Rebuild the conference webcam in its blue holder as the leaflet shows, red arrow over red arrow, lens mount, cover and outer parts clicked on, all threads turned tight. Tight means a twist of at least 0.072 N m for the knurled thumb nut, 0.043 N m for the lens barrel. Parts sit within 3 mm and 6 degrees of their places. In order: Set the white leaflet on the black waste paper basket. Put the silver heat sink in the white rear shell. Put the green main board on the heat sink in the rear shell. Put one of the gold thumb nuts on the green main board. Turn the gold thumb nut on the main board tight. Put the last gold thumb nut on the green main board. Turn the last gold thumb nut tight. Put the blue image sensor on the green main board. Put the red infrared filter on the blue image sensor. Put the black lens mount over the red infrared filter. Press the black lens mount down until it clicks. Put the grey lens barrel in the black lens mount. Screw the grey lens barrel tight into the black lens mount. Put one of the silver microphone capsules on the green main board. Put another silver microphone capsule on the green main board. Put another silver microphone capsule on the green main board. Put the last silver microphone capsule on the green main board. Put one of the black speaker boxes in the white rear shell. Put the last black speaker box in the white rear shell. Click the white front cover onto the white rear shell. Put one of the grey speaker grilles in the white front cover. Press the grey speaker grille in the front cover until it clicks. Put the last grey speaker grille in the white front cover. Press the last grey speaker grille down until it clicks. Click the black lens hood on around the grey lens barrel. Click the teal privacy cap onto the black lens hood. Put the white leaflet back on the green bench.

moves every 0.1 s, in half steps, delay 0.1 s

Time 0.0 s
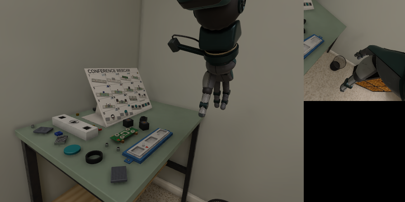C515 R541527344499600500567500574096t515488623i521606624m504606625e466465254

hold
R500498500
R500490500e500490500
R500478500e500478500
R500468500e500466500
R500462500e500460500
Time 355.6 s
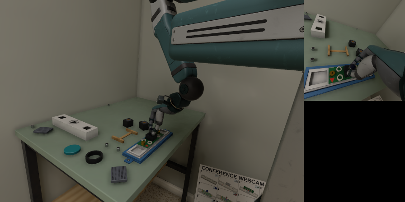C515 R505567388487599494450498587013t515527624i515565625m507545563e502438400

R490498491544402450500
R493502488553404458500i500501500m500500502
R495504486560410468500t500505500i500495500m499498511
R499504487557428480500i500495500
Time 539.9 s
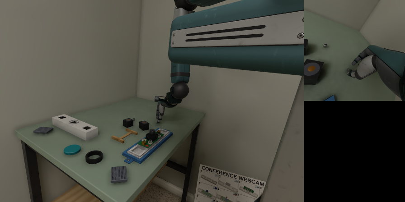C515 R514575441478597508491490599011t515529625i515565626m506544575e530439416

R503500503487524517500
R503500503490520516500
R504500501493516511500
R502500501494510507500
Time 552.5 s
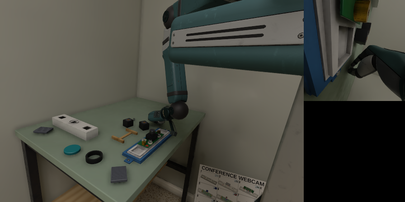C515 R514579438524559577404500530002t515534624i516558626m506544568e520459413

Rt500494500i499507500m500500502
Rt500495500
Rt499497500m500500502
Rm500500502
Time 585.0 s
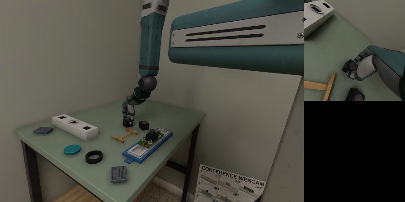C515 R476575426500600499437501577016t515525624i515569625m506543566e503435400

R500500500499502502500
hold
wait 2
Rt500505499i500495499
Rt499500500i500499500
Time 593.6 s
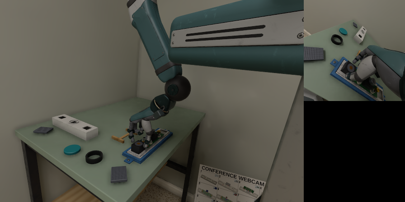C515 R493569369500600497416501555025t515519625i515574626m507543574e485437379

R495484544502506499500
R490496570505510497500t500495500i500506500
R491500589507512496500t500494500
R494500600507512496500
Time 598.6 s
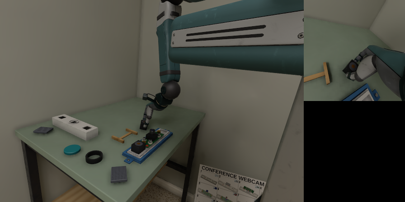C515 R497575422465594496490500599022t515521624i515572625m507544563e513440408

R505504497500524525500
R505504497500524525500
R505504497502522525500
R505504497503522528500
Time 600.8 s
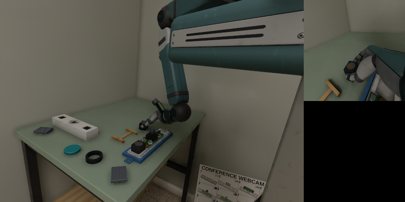C515 R497575421427566519526500597029t515516624i515577625m507544564e514461410

Rm500499507
Rm499500506
hold
Rm500501503
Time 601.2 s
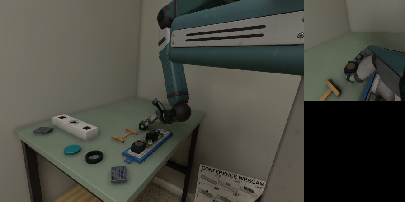C515 R497575421427566519526500597029t515516624i515578625m506543573e514461410

hold
R500490500
R500470500
R500462500501498498500
R500466500502496494500
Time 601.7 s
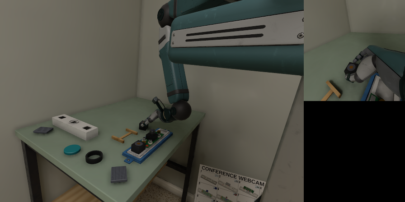C515 R497571421427566519526500597030t515516624i515578625m506544574e514456410

R498478501505492489500
R496488501509486482500
R496494501511482476500
R496498499512480472500
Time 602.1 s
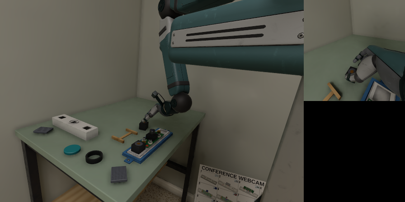C515 R497567421434573517518493598030t515516624i515578625m506544574e514450410

R496498499512478472500
R496498501512478472500
R496498501512478472500
R496498501511478474500
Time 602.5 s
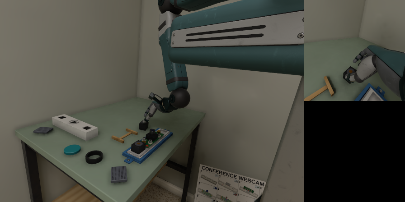C515 R497567421448584515500482598030t515516624i515578625m506544574e513445409

R496498499511478474500
R496498499511478474500
R494498500511478474500
R494498498511476474500
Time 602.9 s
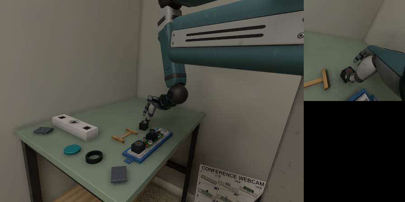C515 R497567421463592515479476595030t515516624i515578625m506544574e512442408

R496498499513476474500
R496500499512476476500
R496500499511478476500
R496498499511476476500
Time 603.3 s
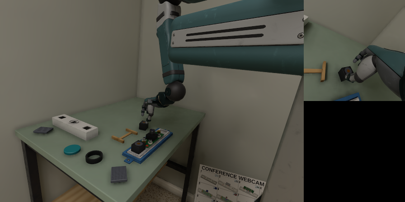C515 R496567421476596518461474588030t515516624i515578625m506544574e512440407

R496498499511476476500
R496500499511476476500
R496500499511476476500
R496500499512474476500
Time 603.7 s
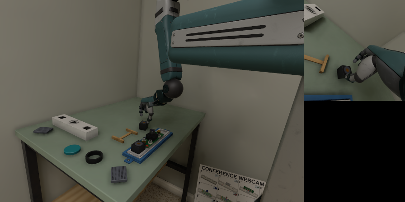C515 R496567421492597523439477576030t515516624i515578625m506544574e510436405

R497500497512474476500
R497500497512474476500
R497500497510474478500
R497500497510476478500
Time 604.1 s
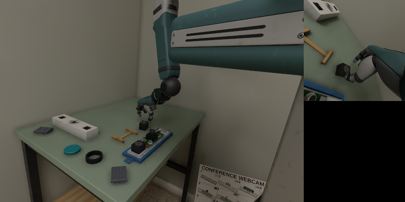C515 R496567421504595532422483560030t515516624i515578625m506544574e508434404

R496500499512474478500
R497502497512474478500
R497502497512476478500
R498500499510478480500
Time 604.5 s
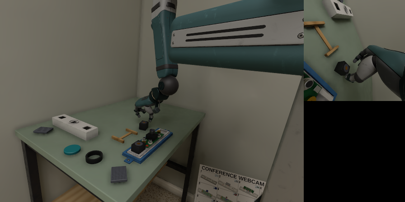C515 R496567421513590542410493543030t515516624i515578625m506544574e507434403

R498504499508482486500
R499510498504490491500
R501510498503494497500
hold
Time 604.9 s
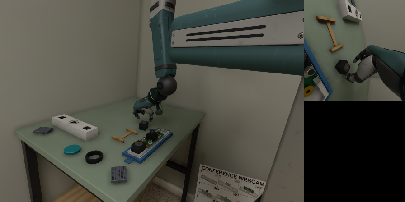C515 R495569421516586548405500532030t515516624i515578625m506544574e506435402

R500502500500500500500
hold
hold
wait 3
R500514500
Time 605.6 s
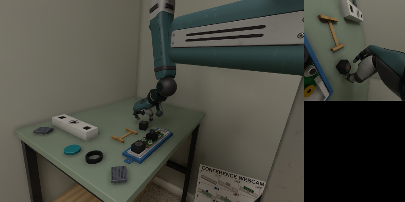C515 R495569421516586548405500532030t515516624i515578625m506544574e506435402

R500528500
R500530500498502499500
R500522500
R501510498
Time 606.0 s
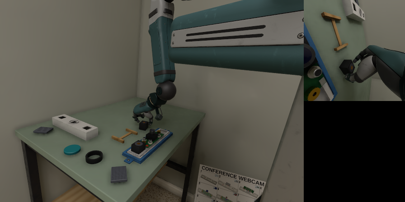C515 R495574421516587547405500532030t515516624i515578625m506544574e505440403

R501504498
hold
Rt500506500i500494500
Rt500502500i500499500
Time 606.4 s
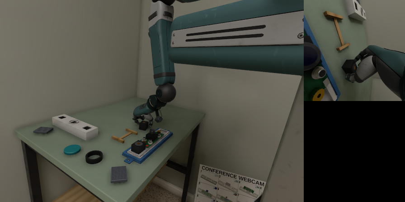C515 R496575421516587547405500532030t515516624i515578625m506544574e505441403

Rt500506500i500495500m500500499
Ri500495500m499500500
Rt500504500i500495500
Rt500504500i500495500m500500501
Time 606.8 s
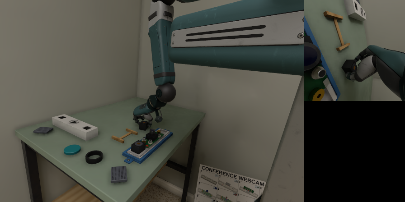C515 R496575421516587547405500532022t515521624i515572625m506544574e505441403

Rt500504500i500496500
Rt500499500i500499500
Rt500503499i500496499m500500499
Rt501507498i501492498m500500497
Rt501511498i501490498
R499498502493506502500m500500497
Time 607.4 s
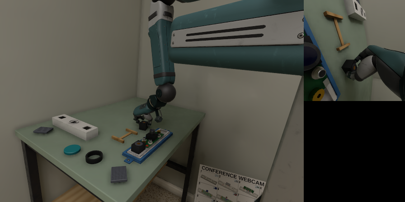C515 R496575421516587547405500532017t515524624i515569625m506544572e505441403

R499498504488512505500i501490498m500500497
R501498504486514507500m500500497
R501498502488514505500m500500497
R499498502493508504500m500500497
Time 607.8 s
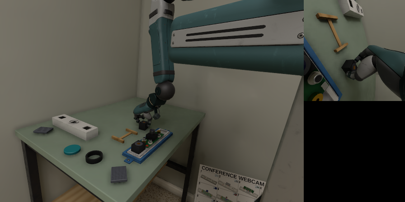C515 R496575421517591538409500542017t515524624i515568625m506544568e506438403

hold
R500500500498500499500m500500497
hold
hold
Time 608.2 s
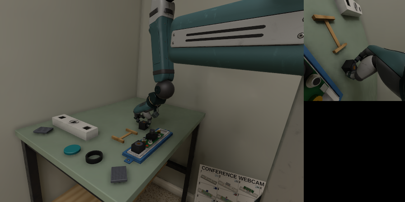C515 R495575421517592536410500543017t515524624i515568625m507544565e507438403

Rt500507499i501493499m500500499
Rt500502500i500498500
Rt500499500i500501500m500500501
Rt500497500i500503500
Rt500496500i500504500
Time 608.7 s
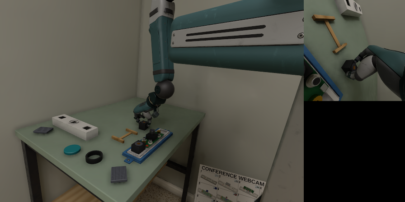C515 R496575421517592536410500543019t515523624i515570626m507544565e507438403

hold
Ri500503500m500500503
Rm500500506
Rm500500506
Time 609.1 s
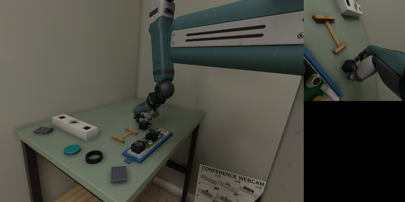C515 R496575421517592536410500543024t515520624i515573626m506544566e507438403

Rm500500505
Rm500500503
Rm500500502
hold
Rm500500501
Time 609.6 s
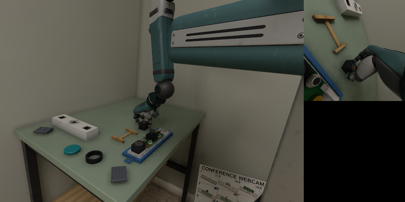C515 R496575421517592536410500543025t515519624i515575626m507543574e507438403

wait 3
Rt500505500i500494500
hold
Rt500505500i500494500
Rt500501500i500498500
Rt500503499i501495499
Rt500507498i501491498m500500497
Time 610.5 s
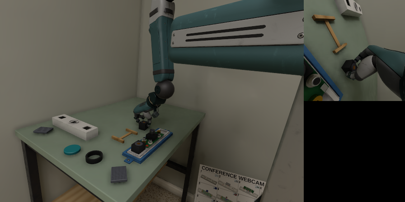C515 R495575421517592536410500543018t515523624i515570626m507543574e507438403

Rt501510498i502489497
Ri501490498m500500497
Rt501511498i501490498m500500497
Rm500500497
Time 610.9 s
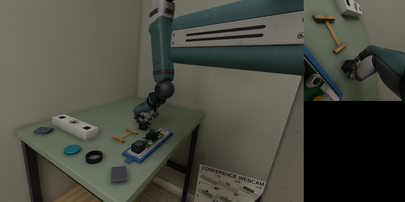C515 R495575421517592536410500543017t515524624i516568625m507543571e507438403

Rm500500497
R499496502m500500497
R499480502
R502462499m500500497
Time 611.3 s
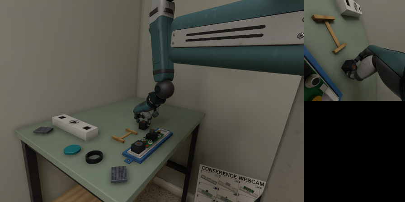C515 R495573421517592536410500543017t515524624i515568626m507544567e507436403

R515462491500502500500
R532474482500504500500
R554488467499508502500m500501498
R573496457499512502500
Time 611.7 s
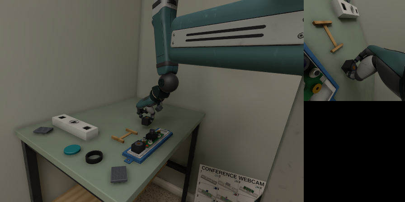C515 R502567417518592535411500546017t515524624i515568626m507544564e509431404

R576500456498512499500
R568500460498512499500
R547502471500510500500
R529504485500506500500
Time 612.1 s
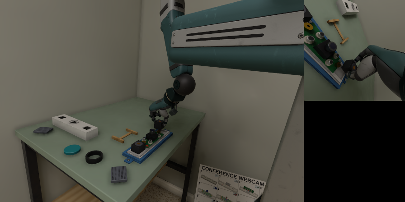C515 R515567409520592533415500553017t515524624i515568626m507545563e513434407

R514504493
hold
hold
hold
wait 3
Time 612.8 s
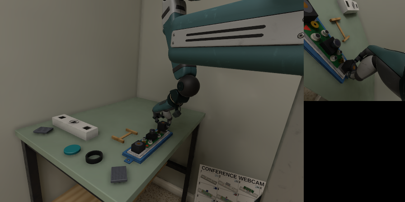C515 R517568408521592533416500554017t515524624i515568626m507545563e515437409

R500510500
R500520500502500501500
R500520500
R500514500
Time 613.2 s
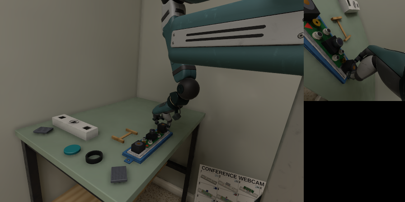C515 R517571408521592533416499554017t515524624i515568626m507545563e514441409

R500510500
R502510501
R501510502
hold
